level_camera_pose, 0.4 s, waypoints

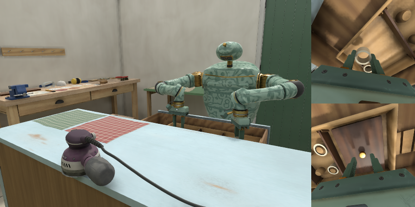R 129 413 1188, 0 100 0, -83 0 56, 41. L 395 407 944, 1 100 -1, 2 1 100, 42. Base. Camera 486, -1 22 97, 100 2 0
R532603547500600500417500556041 L599602486501600499502501600042 B500500500

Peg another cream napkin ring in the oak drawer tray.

L573602505501600498548501588032
